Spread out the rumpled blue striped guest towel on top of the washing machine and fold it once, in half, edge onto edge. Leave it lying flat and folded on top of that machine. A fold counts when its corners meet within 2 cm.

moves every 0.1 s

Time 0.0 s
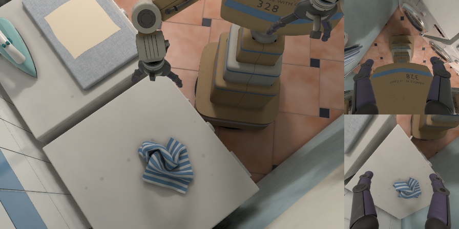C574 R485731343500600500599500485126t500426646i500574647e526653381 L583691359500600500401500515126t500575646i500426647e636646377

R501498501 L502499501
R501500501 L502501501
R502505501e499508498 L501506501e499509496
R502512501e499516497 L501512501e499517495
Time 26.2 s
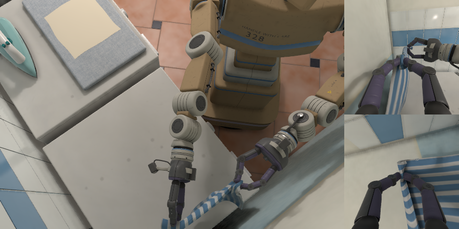C574 R497704239486500401526597497001t500492645i500509645e522716363 L540704262423490436436500577001t500510646i500493648e634718347

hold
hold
R497506510505500501500 L500505510501502499500
R493512518510500501500 L497512517502504497500
R490516526515500502500 L495517525502506496500
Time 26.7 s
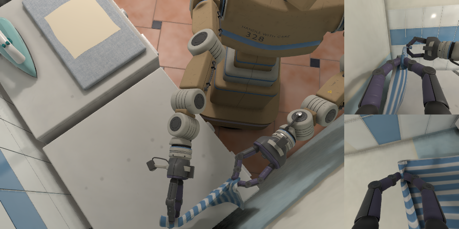C574 R496707242487506401525597503001t500492645i500509645e524713364 L539706265422493438438501578001t500511646i500493648e637717346

R489520529518500502500 L493521528502507495500
R487522530519499502500 L491524530503508494500
R485524531520499502500 L490526531503508494500
R484526533521500503500 L490527534503508494500
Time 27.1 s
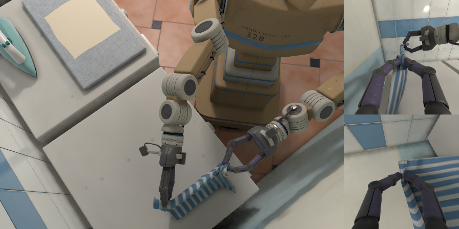C574 R491715251487527404522595523001t500492645i500510645e525706368 L535715274416499445445502583001t500511646i500493648e641715345

R484527534521500503500t500523486 L489529535503508494500
R484527535520499503500 L489530536503508494500t500473484
R483528536520499503500 L488531537504508494500
R483530537520499503500 L488531538503507494500
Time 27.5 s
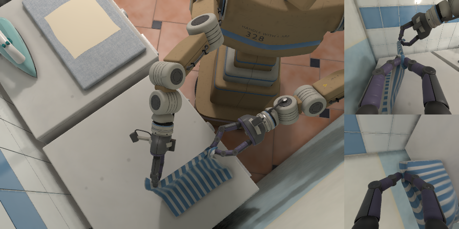C574 R484727264486551415517586549001t500493645i500510645e521703370 L529727288412508454454502589001t500511646i500493647e642715345

R483531537520500504500 L487533539503507494500
R484532534520500505500 L489534536503507494500
R487535530520499505500 L491536532503507494500
R488538526520499506500 L493538528503507494500
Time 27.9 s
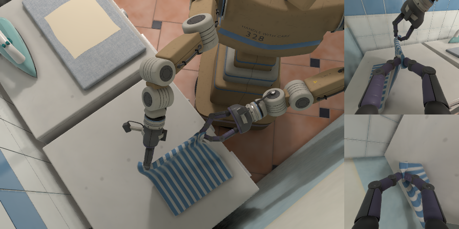C574 R477742279483573434510568573001t500493644i500510645e518704370 L522744303408518464464501593000t500511646i500494647e639717345

R490538523519499507500 L494538526503506494500
R491539522519499507500 L496538524503505494500
R491539522519499507500 L496539524503505495500
R490540522519499507500t500522487 L495540525503506495500
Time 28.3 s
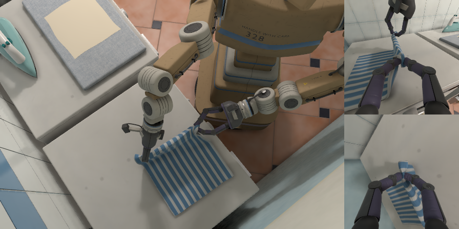C574 R472758288476586454502548588000t500493644i500510645e516709367 L518760313408526471470500595000t500511646i500494647e635722345

R490539521518499507500 L495539524503506496500
R490536522518499507500 L495536525503505497500
R490531523516500507500 L495531525503505497500
R490523524514500505500e495513495 L495523526503505497500
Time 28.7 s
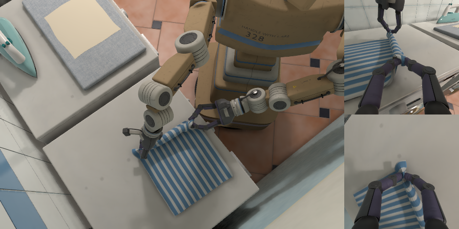C574 R468773296468591475497525597000t500494644i500511645e513716363 L514775321407531479477497597000t500511646i500494647e631730344

R489517524512501504500e495508498 L494517525502504498500
R489513524511501503500i500466479e495506499 L494514525502504499500e493516500
R490511522510501503500 L494511523502504499500e495518499
R494505514 L498506516e500512498
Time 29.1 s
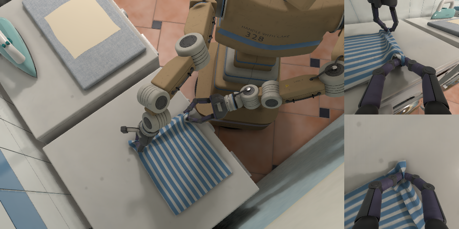C574 R464780304464593490497510599000t500494644i500511645e514718363 L510781330407532484481495598000t500511646i500494647e628735345

R497501507
R500499504501500501500
hold
hold
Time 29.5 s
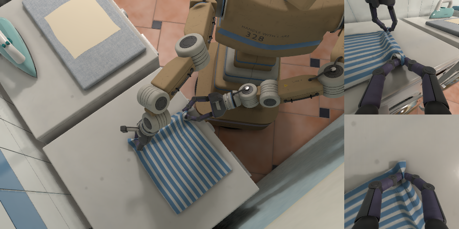C574 R463780306463593492497508600000t500494644i500511645e513719363 L509781331407533484482495598000t500511646i500494647e627736345

Lt500473485i500538473
Rt500514492i500474486 Lt500481490i500528482
Rt500500499i500492497 Lt500495496i500507494
Rt500490502i500504501 Lt500506500i500491499
Rt500489502i500506501 Lt500507500i500489499
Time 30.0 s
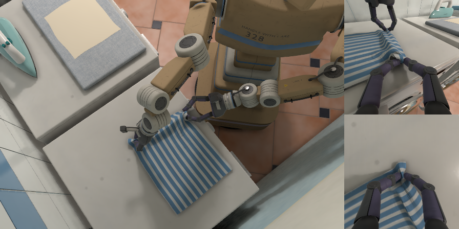C574 R463780305463593492497508600006t500489645i500512645e513719363 L510782332407533485482495598006t500513645i500490646e628736345

Rt500489502i500508502 Lt500508501i500489500
Rt500495501i500505501 Lt500504501i500494501
Rt500499500 Lt500501500
Rt500501500 Lt500499500
Ri500499500 Li500501500e501506499
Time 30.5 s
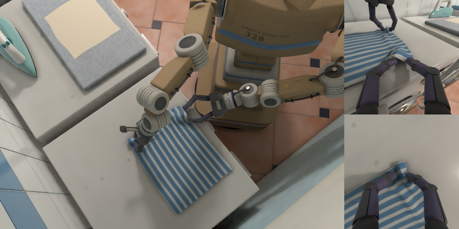C574 R463780306463593492497508600019t500482646i500518647e513719363 L510782332407533485482495598020t500518646i500482647e628736345

Le504513496
R502496502t500494500i500505500 L504496501t500506500i500495500
R501485502500498501500i500506500 L512487502e512499493
R502472501500495502500t500495500 L518477501500499500500
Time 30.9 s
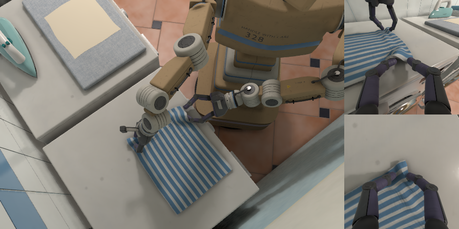C574 R462778305463592491496508600025t500478646i500520647e512718363 L512780332407533485482495598026t500522646i500480647e631738343

R509471493500490504500 L520475495499495500500
R514477483500485505500 L517478487499491500500
R517488475500483506500 L510486480499487500500
R518495471500482507500 L504491477498486500500
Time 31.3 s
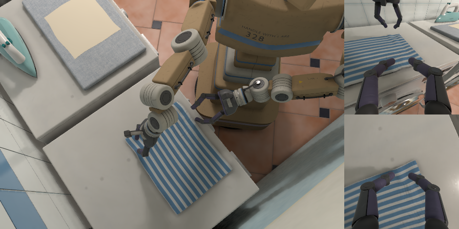C574 R466769300460590485480507598030t500476646i500523647e511716364 L518772328409533476473496596030t500524646i500478647e636731342

R519498471500482507500 L502494477498485500500
R520497470500482506500 L502494476498485500500
R520498470500482506500 L503494476498485500500
R518498473499484506500 L502494478498486500500
